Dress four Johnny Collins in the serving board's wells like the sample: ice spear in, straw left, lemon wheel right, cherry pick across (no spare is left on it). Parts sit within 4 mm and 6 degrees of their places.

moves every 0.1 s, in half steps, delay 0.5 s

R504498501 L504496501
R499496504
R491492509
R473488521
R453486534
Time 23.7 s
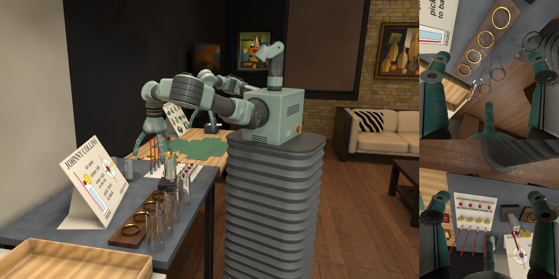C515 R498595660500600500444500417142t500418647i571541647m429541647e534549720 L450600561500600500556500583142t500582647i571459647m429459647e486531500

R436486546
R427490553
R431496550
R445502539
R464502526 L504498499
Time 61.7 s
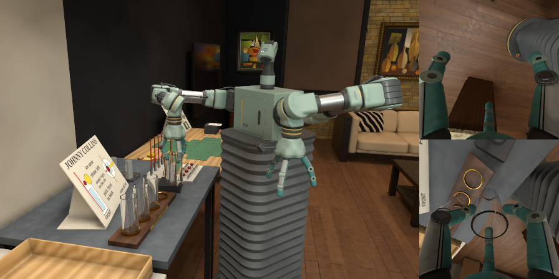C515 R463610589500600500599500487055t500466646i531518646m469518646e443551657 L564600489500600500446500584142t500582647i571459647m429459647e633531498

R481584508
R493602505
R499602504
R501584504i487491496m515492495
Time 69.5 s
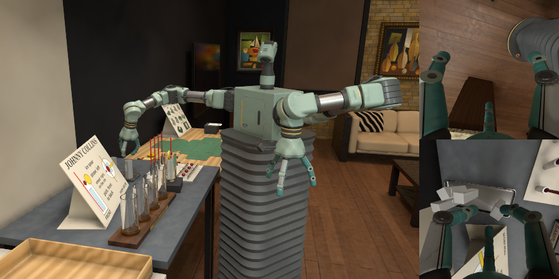C515 R395632663479597515578526443047t500469647i527515647m473516647e452562707 L563600490500600500446500584142t500582647i571459647m429459647e633531498

hold
R502498500
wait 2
R502502502
R502508502
R502518500
R502528500
R500534500
R500536502
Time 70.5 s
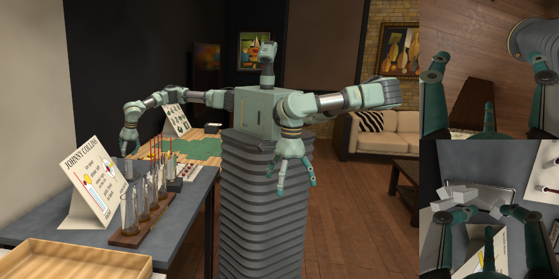C515 R395632663479597515578526443047t500469647i527515647m473516647e452562707 L563600490500600500446500584142t500582647i571459647m429459647e633531498

R502530502
R502524502
hold
hold
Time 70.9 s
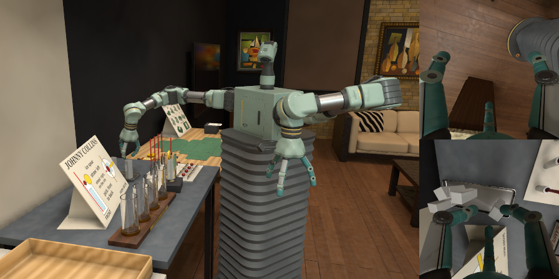C515 R395635662479597515578526443047t500469647i527515647m473516647e452563706 L563600490500600500446500584142t500582647i571459647m429459647e633531498

R502500500
hold
hold
Ri496498501m504498501
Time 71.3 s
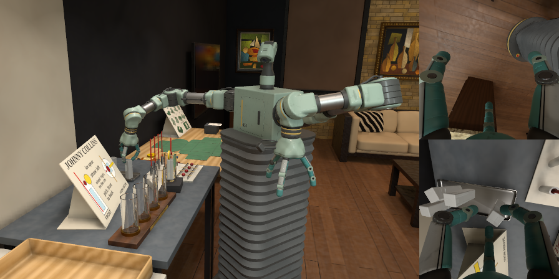C515 R395640663479597515578526443047t500469647i527515647m473516647e452565706 L563600490500600500446500584142t500582647i571459647m429459647e633531498

hold
hold
Ri496498501m503498501
Ri496498501m503498501
Rm504498501
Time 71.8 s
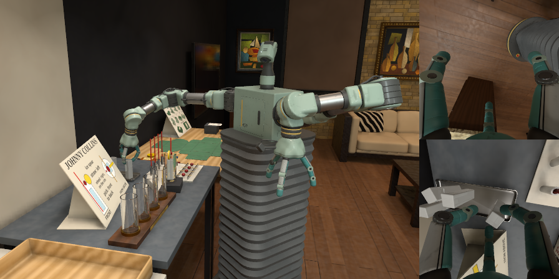C515 R395641662479597515578526443046t500469647i527515647m473515647e452565706 L563600490500600500446500584142t500582647i571459647m429459647e633531498

Ri495497500m505497500
Ri494497499m506497499
Rm507496498
Ri493498498
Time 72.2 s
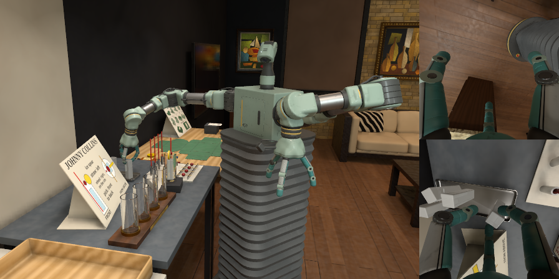C515 R395641662479597515578526443040t500469647i522513648m477513648e452565706 L563600490500600500446500584142t500582647i571459647m429459647e633531498

hold
Rm506499499
hold
hold
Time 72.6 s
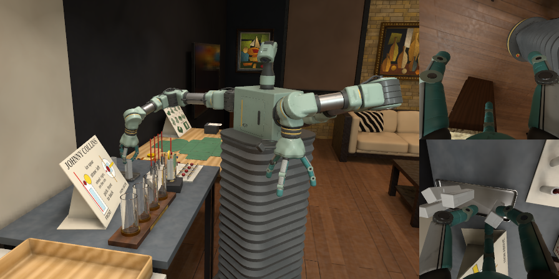C515 R395641662479597515578526443036t500469647i520510649m480511649e452565706 L563600490500600500446500584142t500582647i571459647m429459647e633531498

R502490500
R502480500
R507460493500498500500
R516444482500496500500
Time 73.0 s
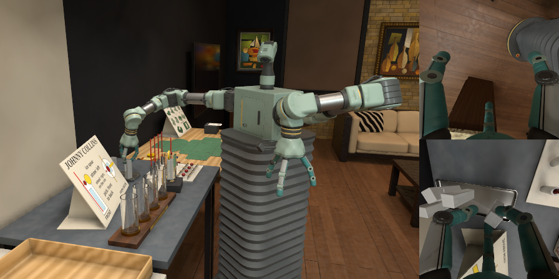C515 R395641662479597515578526443035t500469647i520510649m480510649e452565706 L563600490500600500446500584142t500582647i571459647m429459647e633531498

R531428462500494500500
R548420440500490500500
R563416419500486500500
R572416406500484500500
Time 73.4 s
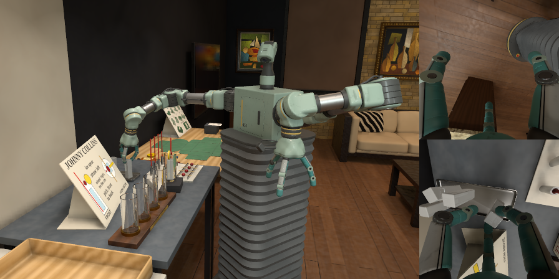C515 R395639662479597515578526443035t500469647i520510649m480510650e452565706 L563600490500600500446500584142t500582647i571459647m429459647e633531498

R577418399500482500500
R580420397500482500500e481452445
R582424395500482500500
R584426394500482498500
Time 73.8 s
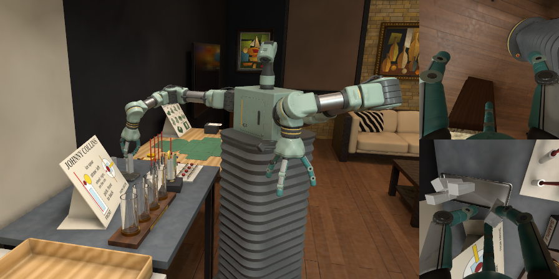C515 R400629655478597514580526446035t500469647i520510649m480510650e451560705 L563600490500600500446500584142t500582647i571459647m429459647e633531498

R584430392500482498500
R585434390500480498500
R587438390500480500500
R587440390500480500500
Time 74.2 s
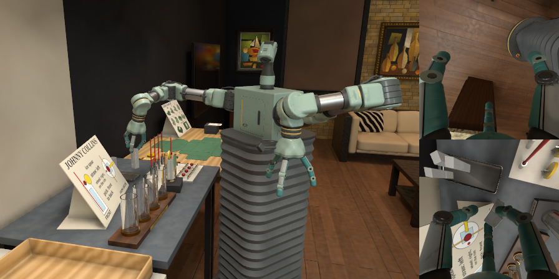C515 R412617639477597512585526454035t500469647i520510649m480510650e449553699 L563600489500600500446500584142t500582647i571459647m429459647e633531498

R587444390500480500500
R587448388500480500500
R584456392500480500500
R580466397500482500500
